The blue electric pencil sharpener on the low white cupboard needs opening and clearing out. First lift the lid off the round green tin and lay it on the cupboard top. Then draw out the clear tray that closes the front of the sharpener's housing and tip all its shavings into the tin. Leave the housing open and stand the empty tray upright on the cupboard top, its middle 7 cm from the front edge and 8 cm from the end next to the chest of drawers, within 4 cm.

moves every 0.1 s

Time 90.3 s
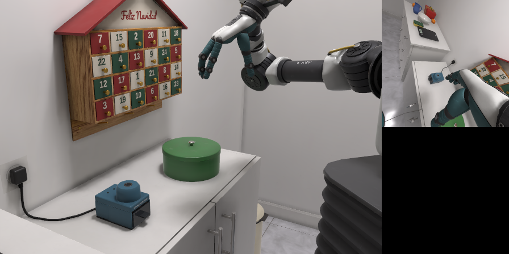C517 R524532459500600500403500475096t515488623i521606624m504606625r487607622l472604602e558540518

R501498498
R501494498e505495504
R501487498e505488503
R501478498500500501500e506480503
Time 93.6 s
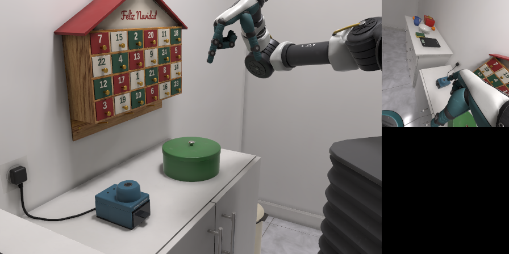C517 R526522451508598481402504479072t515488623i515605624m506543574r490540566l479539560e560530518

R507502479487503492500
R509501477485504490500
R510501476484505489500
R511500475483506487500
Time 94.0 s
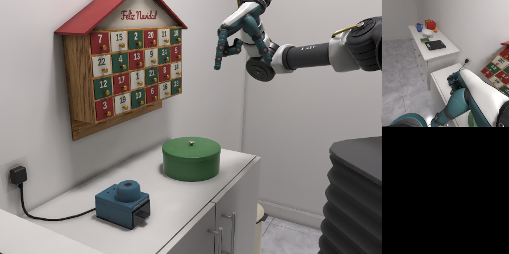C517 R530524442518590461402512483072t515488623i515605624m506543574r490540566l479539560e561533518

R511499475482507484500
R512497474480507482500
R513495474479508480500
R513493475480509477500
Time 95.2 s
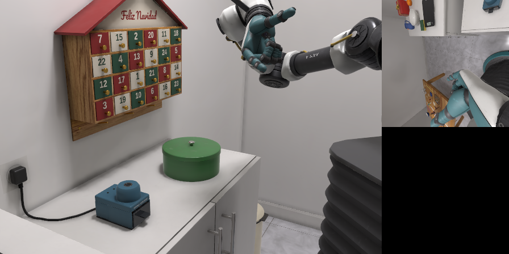C517 R540509416526484405462589474072t515488623i515605624m506543574r490540566l479539560e571540522

R490485493482512455500
R489487495484511455500
R488489497485509454500
R486491498485508452500
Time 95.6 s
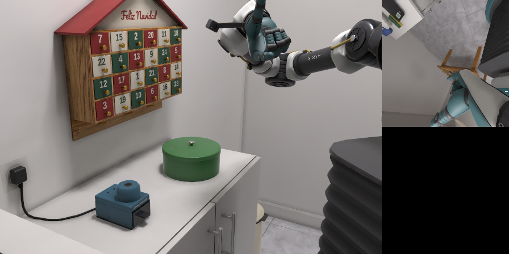C517 R534503415490455411515587454072t515488623i515605624m506543574r490540566l479539560e575540524

R483493499485508452500
R475490501481511460500
R464485506477516472500
R458484512475519479500
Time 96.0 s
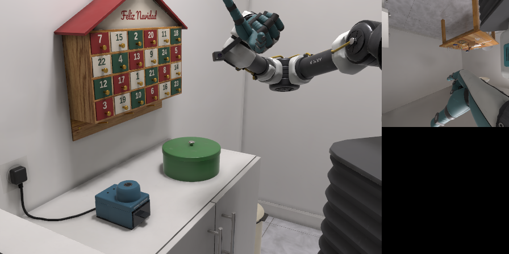C517 R523499418450449430547552428072t515488623i515605624m506543574r490540566l479539560e578545523

R456487518475521481500
R456492523475521480500
R459498527475520480500
R462504531474520480500
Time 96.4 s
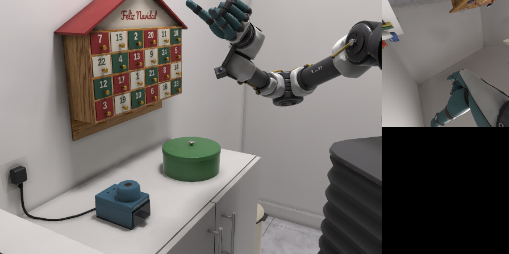C517 R504496430420449469531509405072t515488623i515605624m506543574r490540566l479539560e580556518

R464509534474520480500
R467515536474520480500
R471521538474519481500
R476526538475519481500
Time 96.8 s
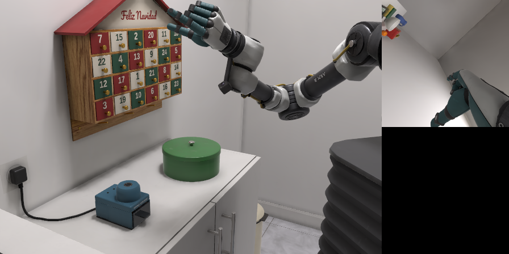C517 R490503448405470509501468405072t515488623i515605624m506543574r490540566l479539560e583565513

R480530538476519481500
R485534537476519482500
R490538535476519483500
R495540534477519483500
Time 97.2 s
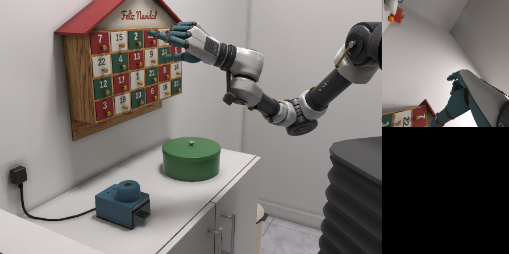C517 R483519465408503539467441426072t515488623i515605624m506543574r490540566l479539560e587575505

R499542532478518483500
R504543529480518484500
R508543527481518485500
R511542524482518486500
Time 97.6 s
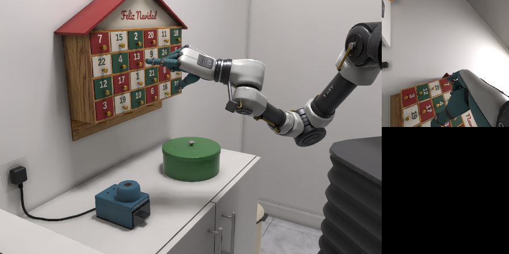C517 R485539479424537554438434458072t515488623i515605624m506543574r490540566l479539560e591580500

R514542522487517485500
R517542522496516483500
R520541523502515481500
R522539522505514481500
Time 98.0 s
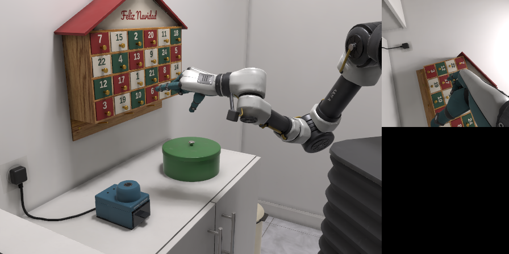C517 R493558489449557564417447481072t515488623i515605624m506543574r490540566l479539560e596584496

R523535520505512481500
R524531517505511482500
R524528514504510483500
R523524512504509485500
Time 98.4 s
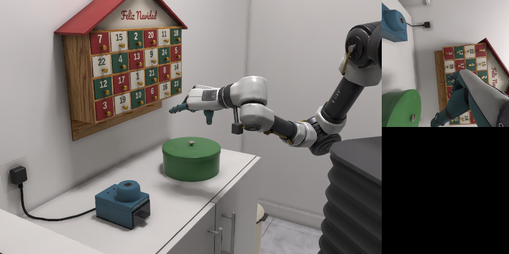C517 R504572497475563574405471493072t515488623i515605624m506543574r490540566l479539560e600585495

R522520510503507486500
R521517509503506487500
R518514507502506489500
R516512505502505490500
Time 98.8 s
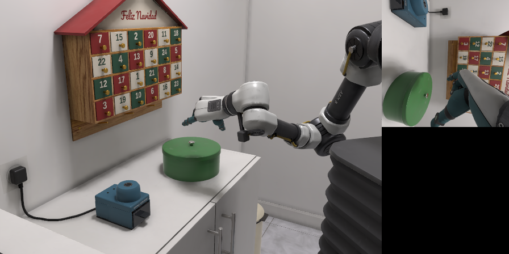C517 R513580502494563577401489501072t515488623i515605624m506543574r490540566l479539560e604585495

R513510503502504492500
R511507502501503494500
R508504502501502495500
R505502501
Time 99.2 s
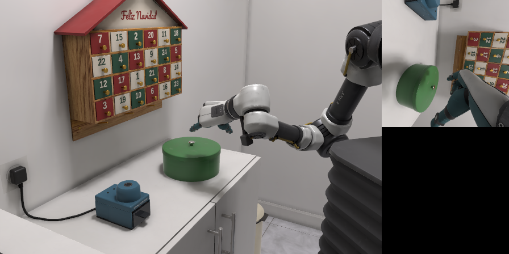C517 R518584503503562579400499505072t515488623i515605624m506543574r490540566l479539560e605586494

R503501499500501499500
R501499498
hold
hold
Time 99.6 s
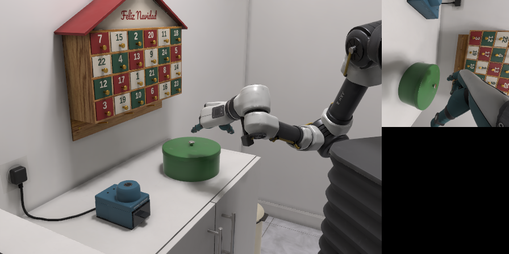C517 R519584504505562578400500506072t515488623i515605624m506543574r490540566l479539560e605586494

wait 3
R500498498
R500497497
hold
hold
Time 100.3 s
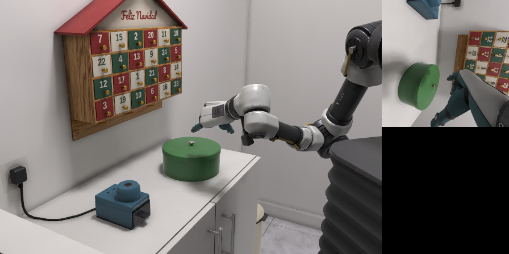C517 R519584503505562578400500506072t515488623i515605624m506543574r490540566l479539560e605586493

R500499499
hold
R499500500t500505502i500490502
R494503504t500512502i500483502
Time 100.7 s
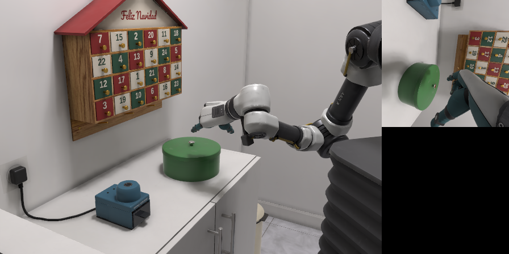C517 R519584503505562578400500506069t515489623i515603624m506543574r490540566l479539560e605586494

R488508509t500511501i500484501
R481513515t500512500i500489500
R476517520t500509500i500489500
R474519522t500511500i500488500
